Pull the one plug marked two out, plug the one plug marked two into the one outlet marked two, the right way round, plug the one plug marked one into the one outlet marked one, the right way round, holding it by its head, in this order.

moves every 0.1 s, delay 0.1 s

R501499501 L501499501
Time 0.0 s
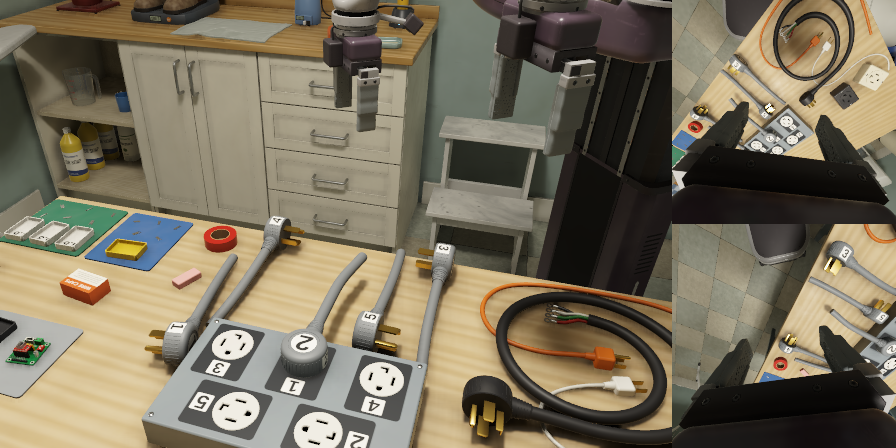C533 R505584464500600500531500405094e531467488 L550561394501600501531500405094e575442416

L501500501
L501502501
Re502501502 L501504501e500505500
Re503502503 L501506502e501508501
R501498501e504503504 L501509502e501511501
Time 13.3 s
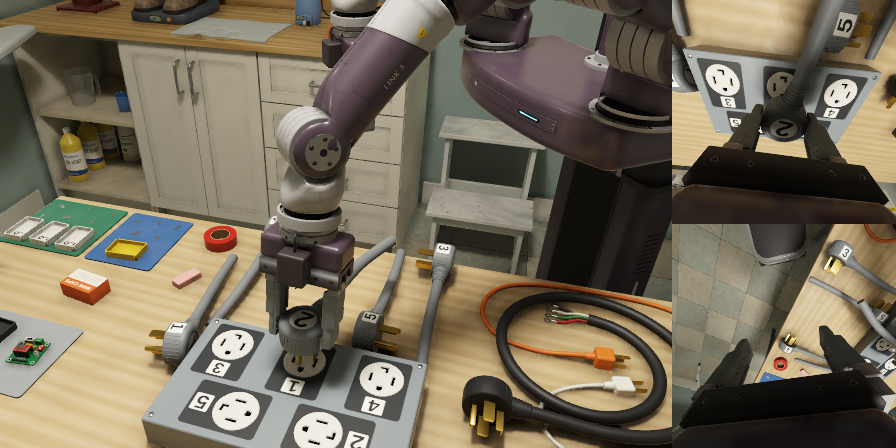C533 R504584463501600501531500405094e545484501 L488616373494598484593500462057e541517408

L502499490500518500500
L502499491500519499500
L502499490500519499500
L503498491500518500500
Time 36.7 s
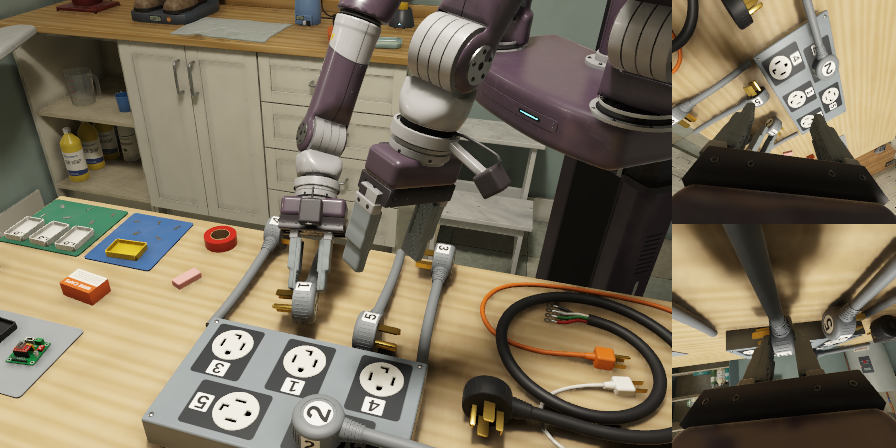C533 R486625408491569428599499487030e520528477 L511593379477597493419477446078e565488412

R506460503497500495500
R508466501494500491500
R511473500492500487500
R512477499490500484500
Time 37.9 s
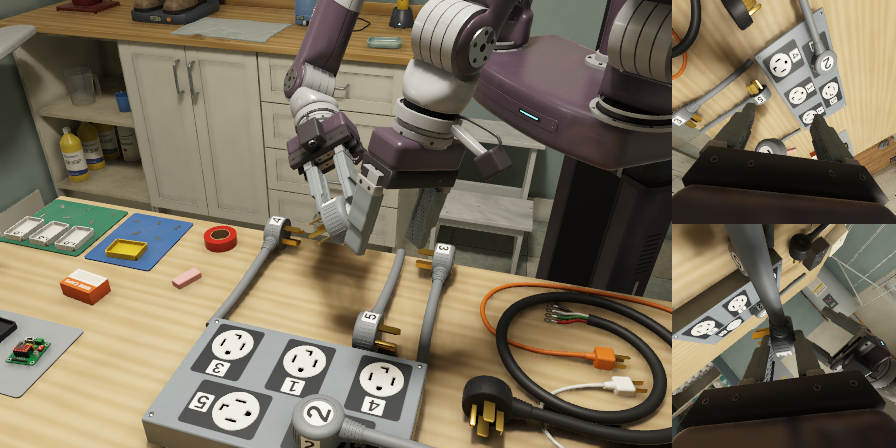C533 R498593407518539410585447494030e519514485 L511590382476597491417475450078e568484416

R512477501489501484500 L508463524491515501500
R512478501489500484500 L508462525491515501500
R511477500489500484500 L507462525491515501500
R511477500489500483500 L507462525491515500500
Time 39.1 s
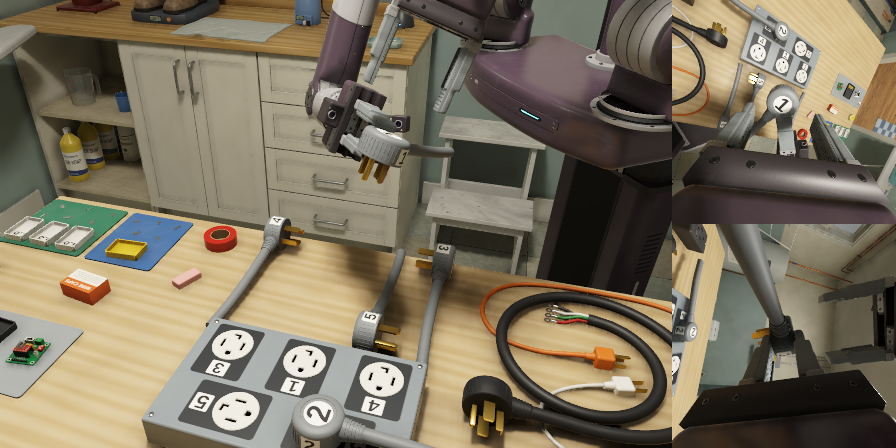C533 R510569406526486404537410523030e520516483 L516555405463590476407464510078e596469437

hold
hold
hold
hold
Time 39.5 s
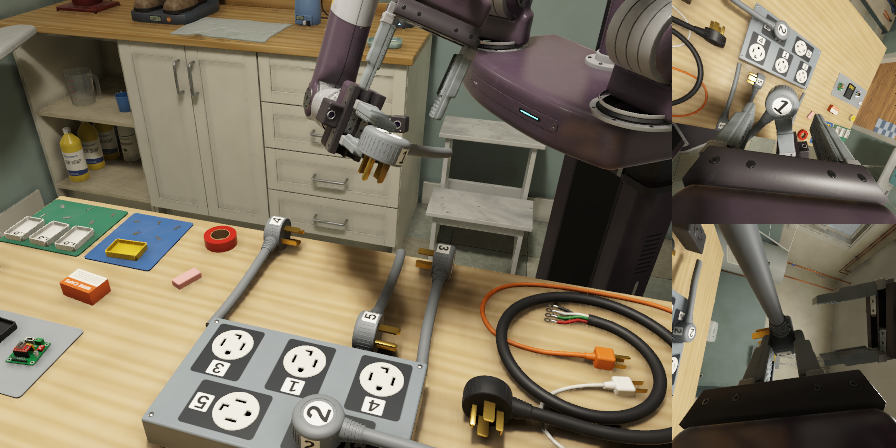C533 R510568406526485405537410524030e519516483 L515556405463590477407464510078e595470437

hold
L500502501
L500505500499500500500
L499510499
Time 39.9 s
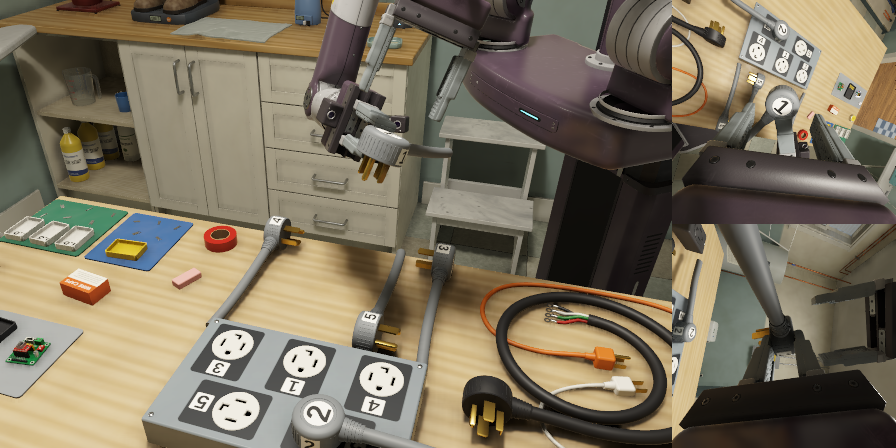C533 R510568406526485405537410524030e519516483 L515557405463590477407464510078e594470437

L497513499
L495516498
L494518497
L493518496e482504493
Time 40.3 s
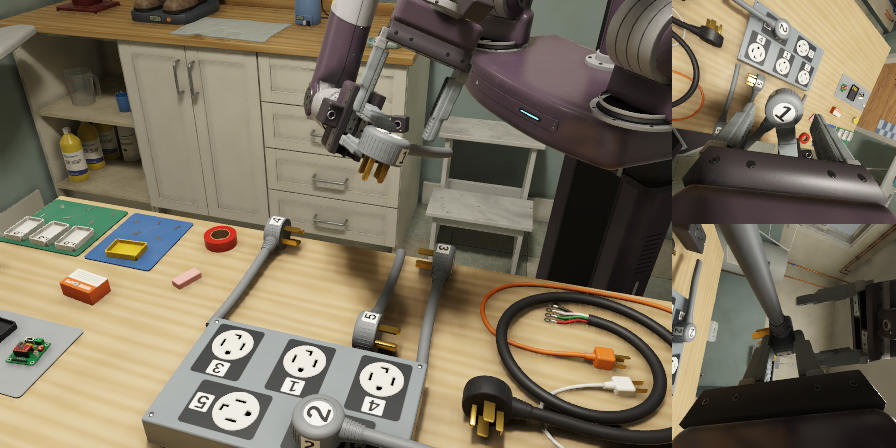C533 R510568406526485405537410524030e519516483 L513564404463590476407465510078e590471435

L494515496e484504494
L496510498e489504496
L498507499e493503497
Le496501498
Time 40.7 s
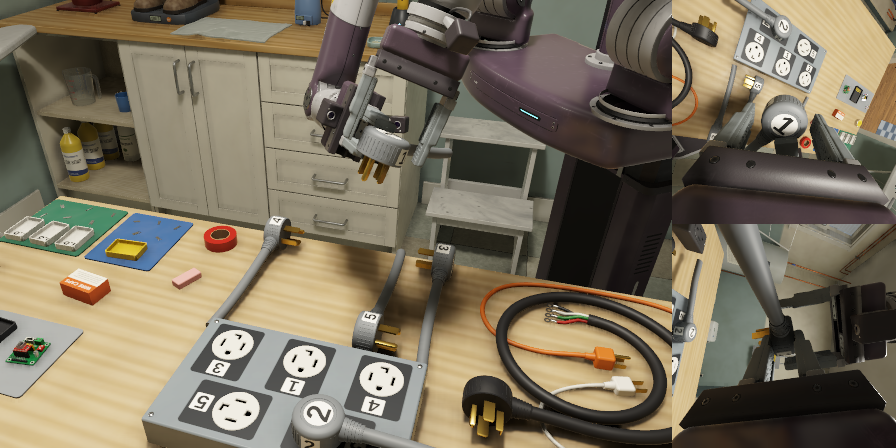C533 R510569406526485405537410524030e519516483 L511570402463590476407465510078e583473433

hold
hold
L501499501499500500460
L501499501499500500460
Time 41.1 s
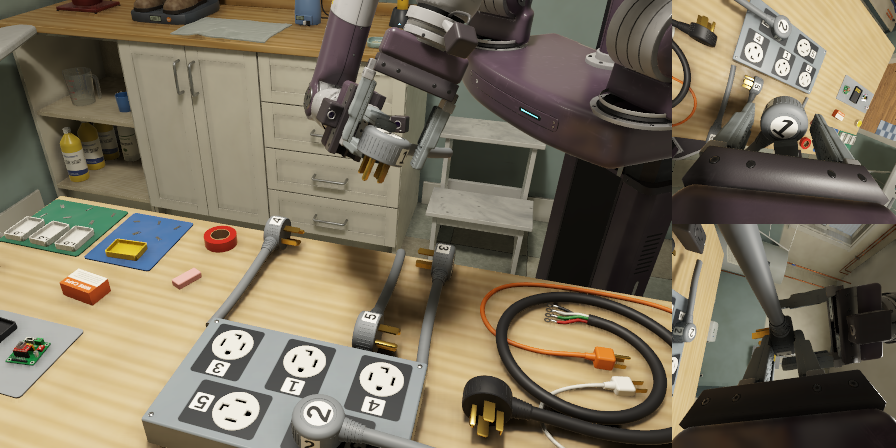C533 R510568406526485405537410524030e519516483 L511571402463590476407464510077e582473433

L501499502500500500460
L501499501500500500490
L501499501500500500490
L501499501500500500490
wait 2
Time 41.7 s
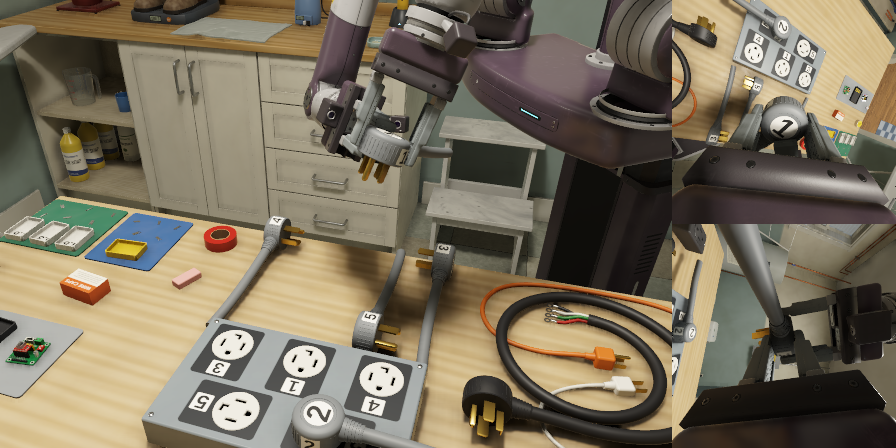C533 R510568406526485405537410524030e519516483 L511571402463590476407464511057e582473433

hold
hold
R501499501500501500522
hold
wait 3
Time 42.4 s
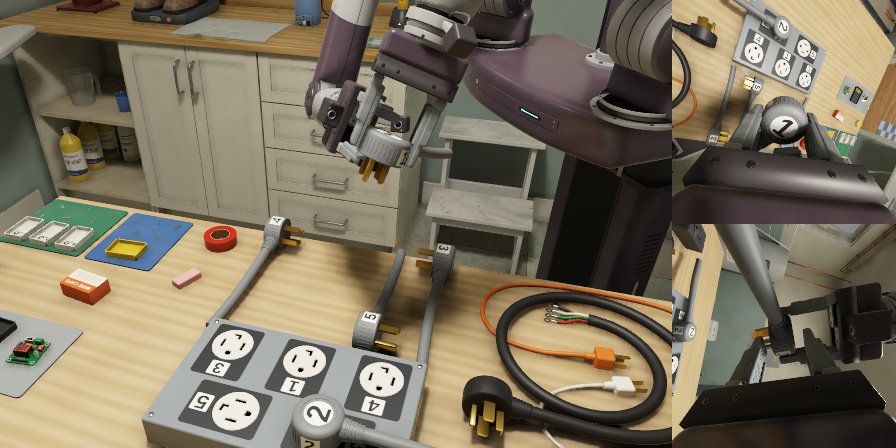C533 R510568406526485404537410524052e519516483 L511571402463590476407465511057e582473433

hold
R501499502
R500499504
R498500509
R496500517 L501500501
R494497523 L498505498501499499500
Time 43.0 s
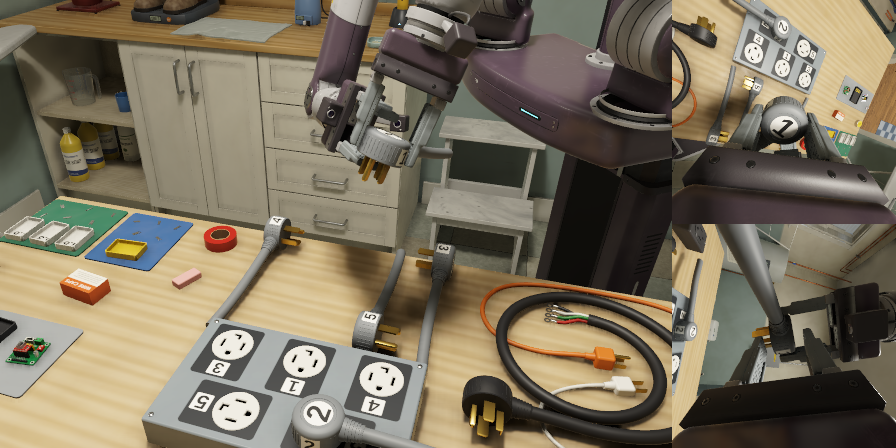C533 R509569408526485404537410524052e519516484 L511571402463590476407464511057e582473433

R493492525 L494513494503497497500
R492489521 L489523488505495494500
R494489513 L485533483507493492500
R497491506500499500500 L482538479509491491500
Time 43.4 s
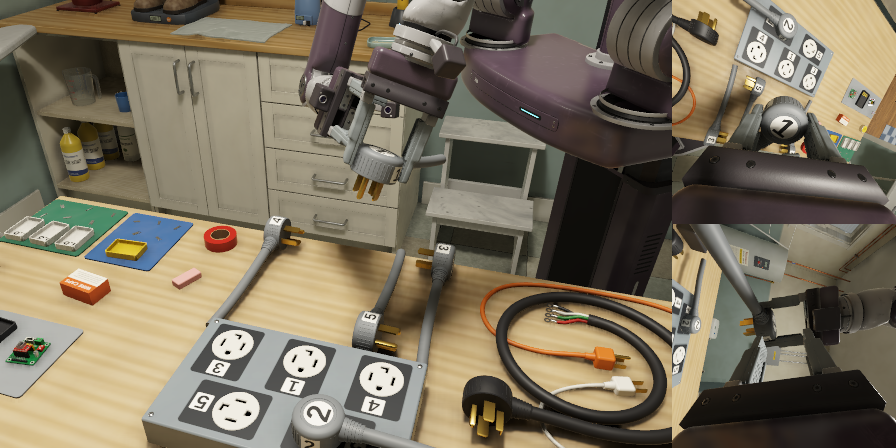C533 R506566417525485404537410523052e516513490 L508577399469592478405469505057e574477429

L481540478509491491500
R501498501 L481540478508491491500
L481539479508491491500
L481538480508491492500
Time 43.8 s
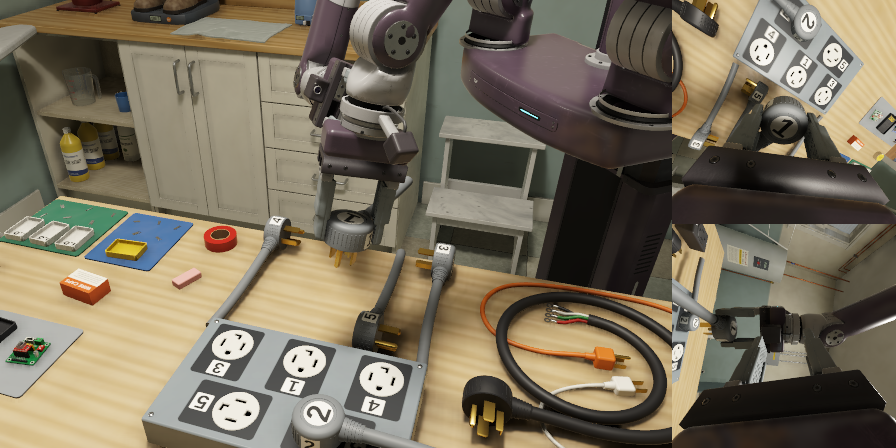C533 R505564419526486404537410523052e516511491 L499595389485598488402484489057e555491418

L482538480508492493500
L483535483506494494500
L485530487504496496500
L489521492502498499500
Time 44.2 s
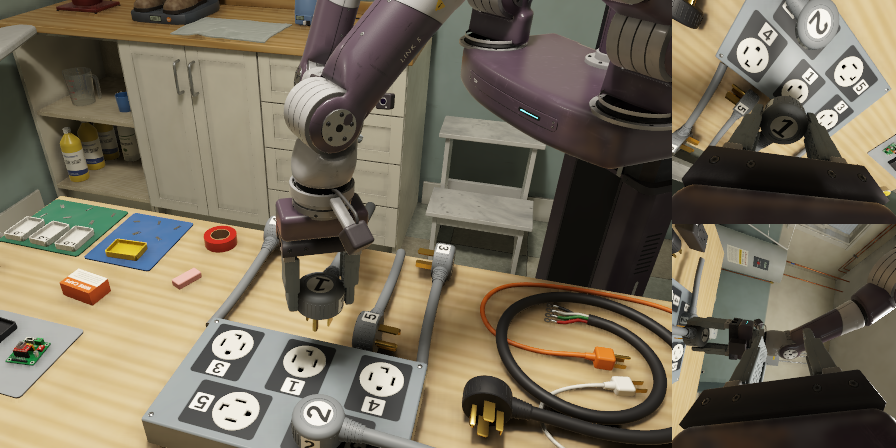C533 R505564419526486404537410524052e516511491 L491612381498600498403498477057e542512408

L493513496
L496506499
hold
L500498501
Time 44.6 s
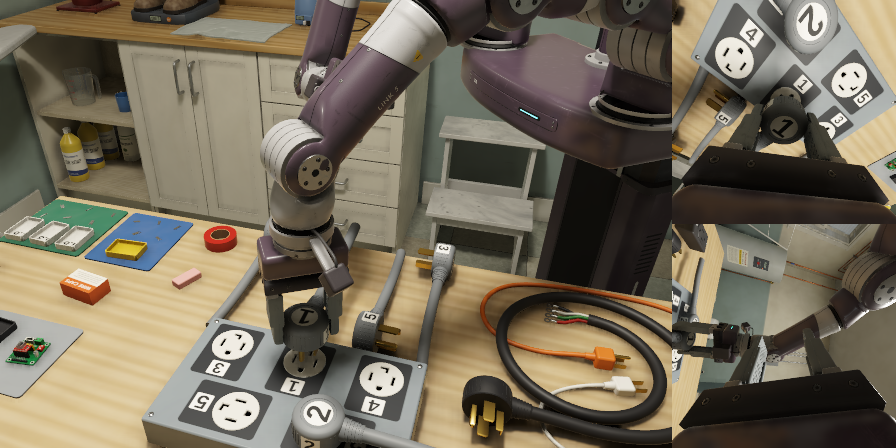C533 R505564419526486405537410524052e516511491 L488619378500600500403500475057e539522405

hold
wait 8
L501497501
hold
hold
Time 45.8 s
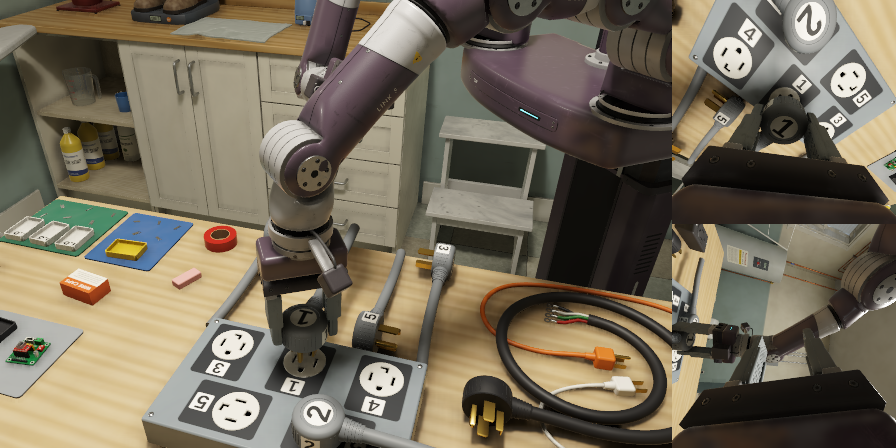C533 R505564419526486405537410524052e516511491 L487619378499600500403499475057e539522405

hold
L501499501500499499500
L501501501
L500502501
L501503500500500499500
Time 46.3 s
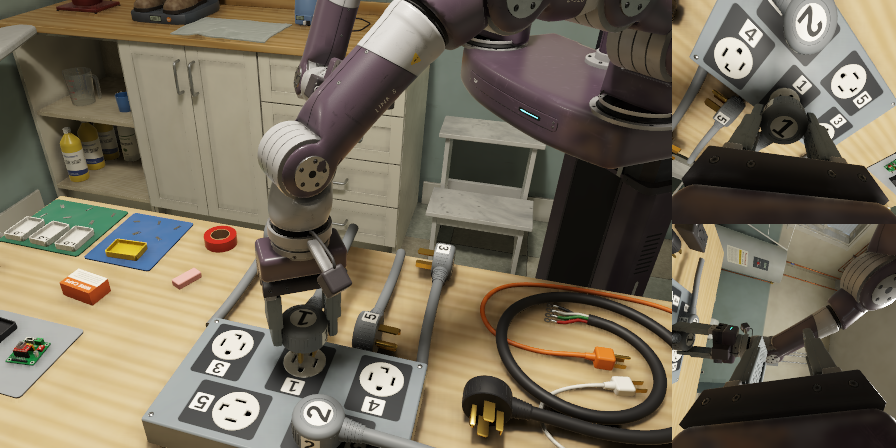C533 R505564419526486405537410524052e516511491 L487620377500600500403500475057e539523405

L501504501
L501506501
L501507501
L501508501
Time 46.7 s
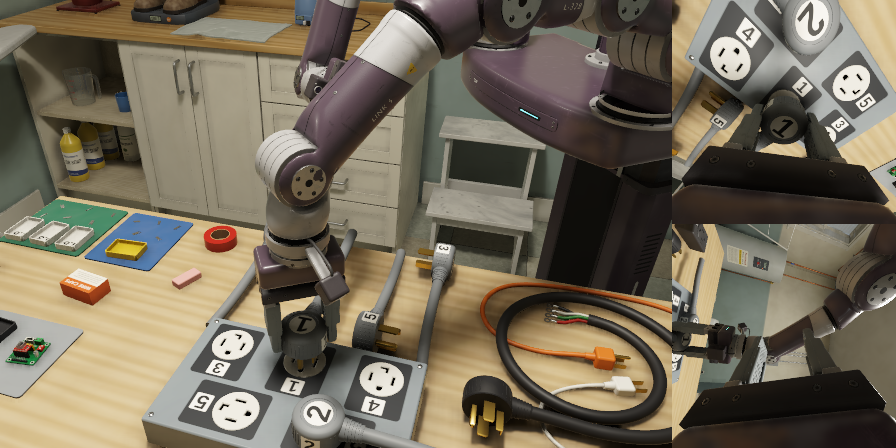C533 R505564419526486405537410524052e516511491 L487622377501600500403501474057e538526405

L501506501
L501504501
hold
hold
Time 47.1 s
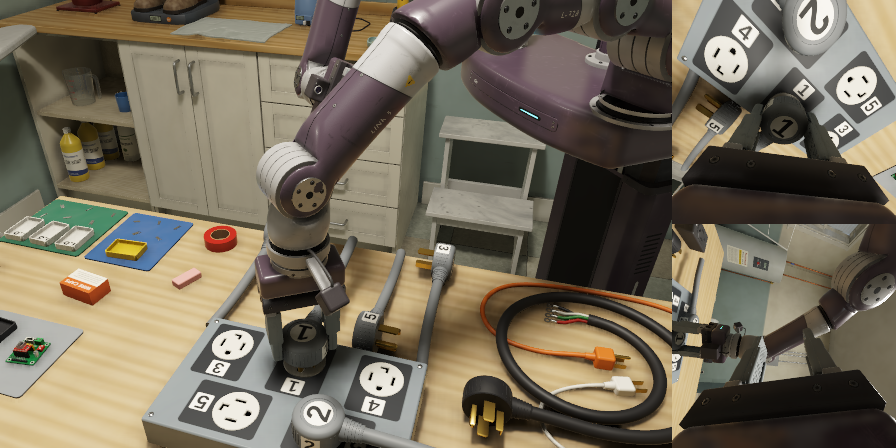C533 R505564419526486405537410524052e516511491 L487625377501600500403501475057e537528404

hold
L501504502
L501506502
L502511502
L503516502
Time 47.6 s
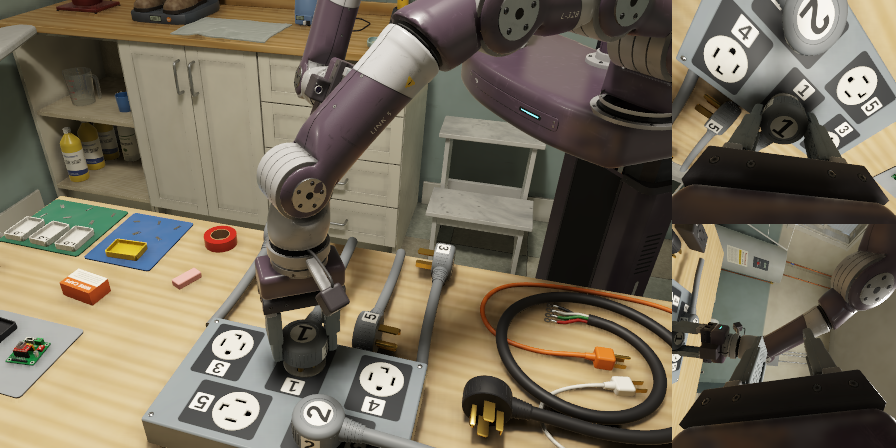C533 R505564419526485405537410524052e516511491 L487626377501600499403501474057e537528404

L503519502502500499500
L504521503
L504525503
L504527503
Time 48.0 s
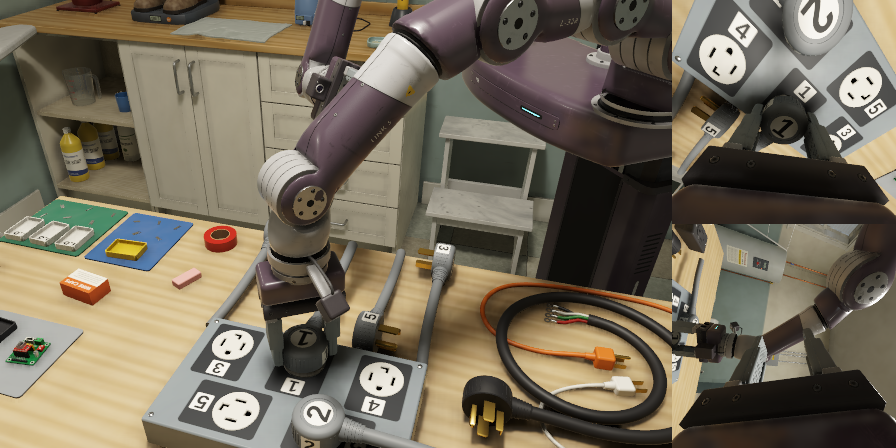C533 R506564419526485405537410524052e516511491 L487628377501600499403501474057e537531404

hold
L504520503
L503513503
L502507502501500499500
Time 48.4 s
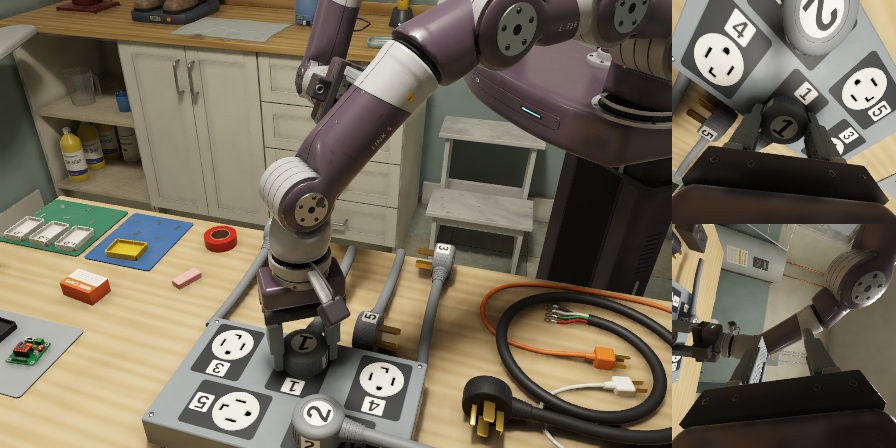C533 R506564419526485405537410524052e516512491 L487630377501600499403501474057e537533404

L502502502
L501498502501500500500
L501497501
hold
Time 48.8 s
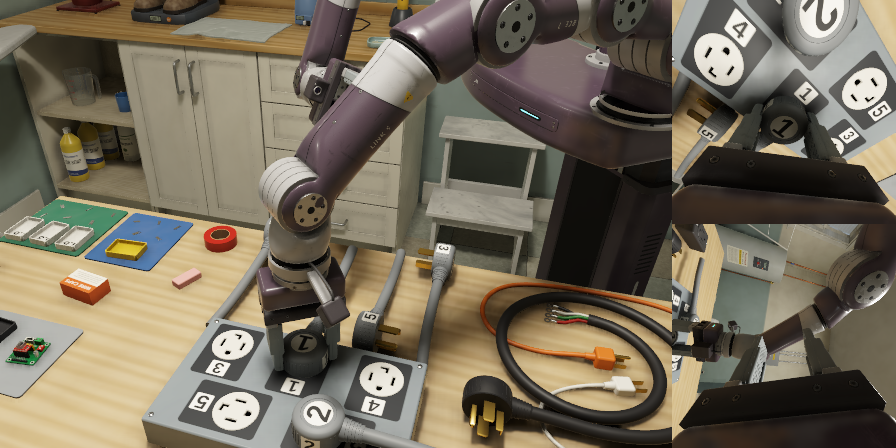C533 R505564419526486405537410524052e516512491 L487630377501600500403501474057e537531404

hold
L501496502
hold
hold
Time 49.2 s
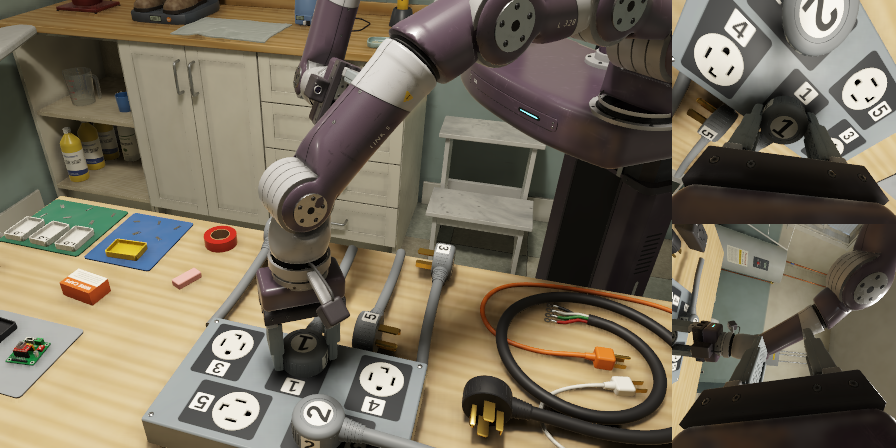C533 R505564419526486405537410524052e516511491 L487630377501600500403501474057e537531404

hold
hold
L501498502500500500537
L501499502
L501499502
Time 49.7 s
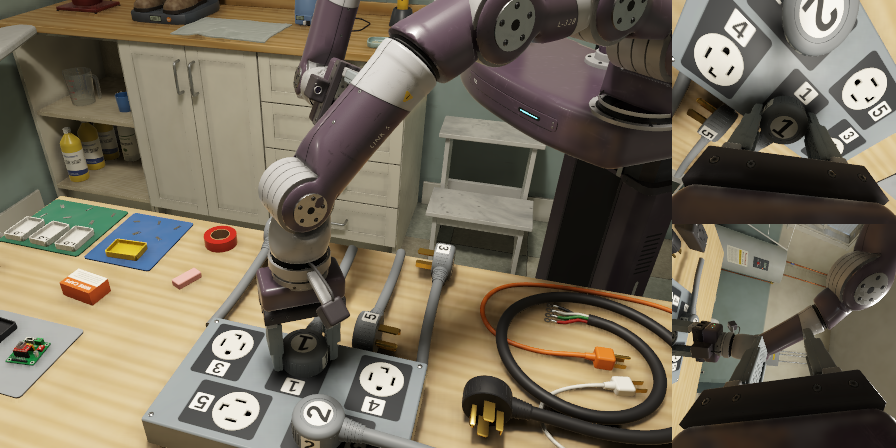C533 R505564418526486405537410524052e516511491 L487630377501600500403501474058e537531404

L501496501
L502486501
L504474502
L508463505
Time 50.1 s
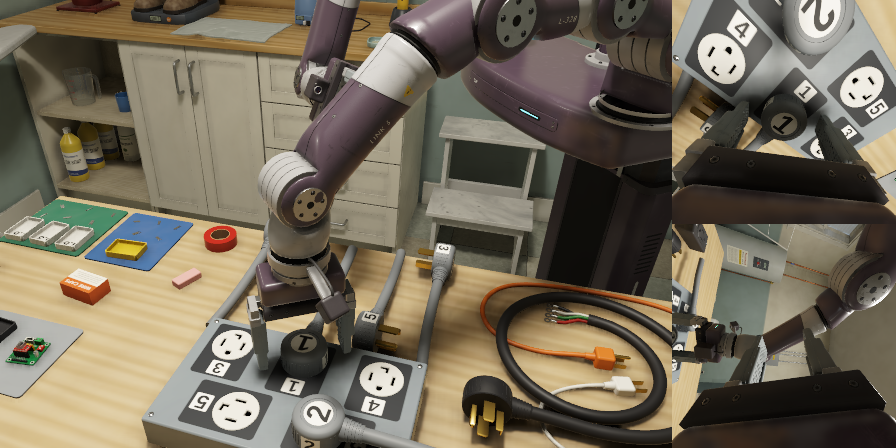C533 R505564419526486405537410524052e516511491 L487627377501600500403501474094e537529404

L513458508
L518458511
L520463512
L517472510
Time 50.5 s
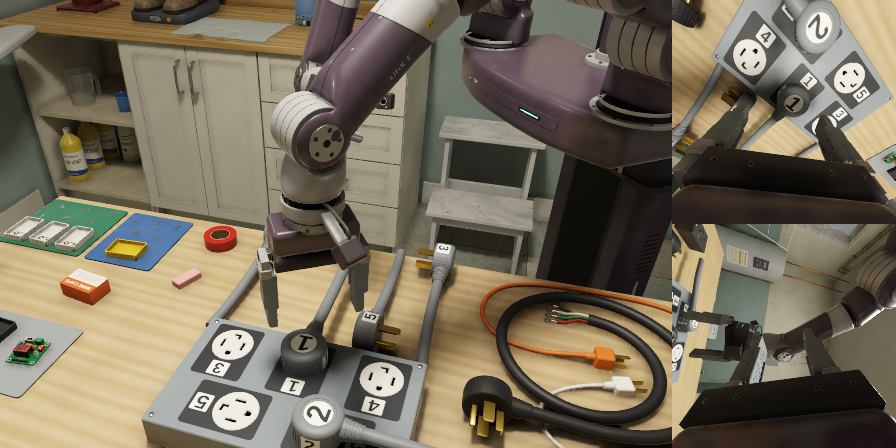C533 R505564419526485405537410524052e516511491 L492610380500600499403500474094e543512407

L511482507
L506492504
hold
hold
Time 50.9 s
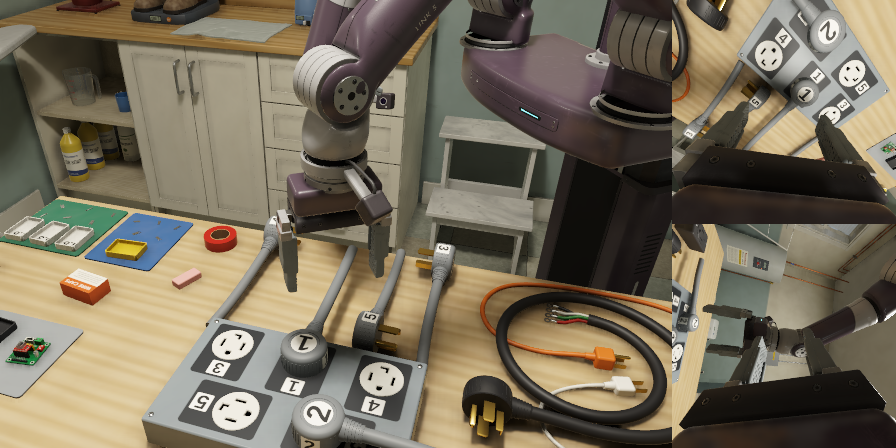C533 R505564419526485405537410524052e516511491 L497602383500600500403500474094e547504409

L501499501
hold
hold
hold
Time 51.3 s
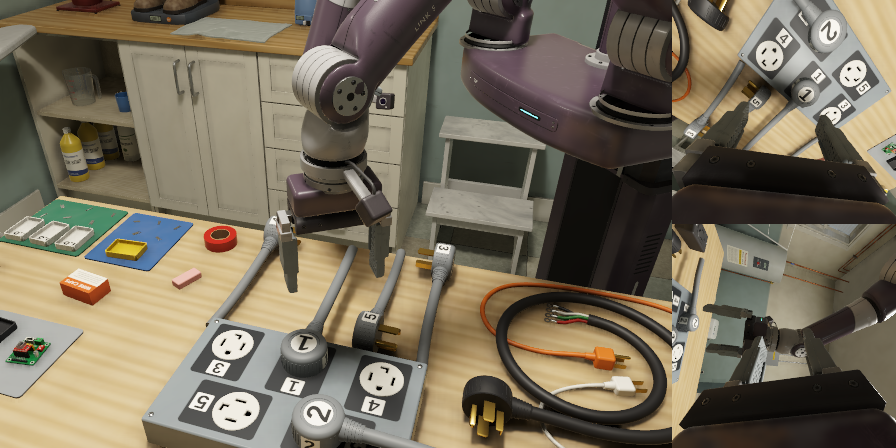C533 R505564419526486405537410524052e516511491 L497602383501600500403501474094e547504409

hold
hold
hold
hold
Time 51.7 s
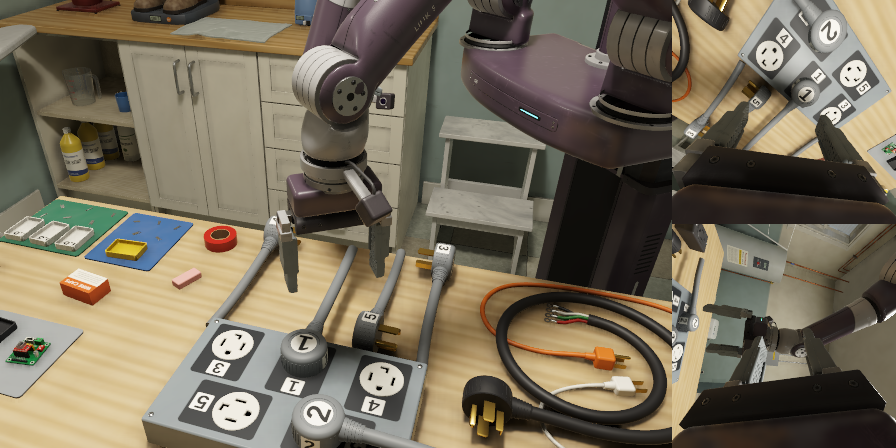C533 R505564419526486405537410524052e516511491 L497602383501600500403501474094e547504409

hold
hold
hold
hold
hold
hold
hold
hold
hold
hold
hold
hold
hold
L501499501
done
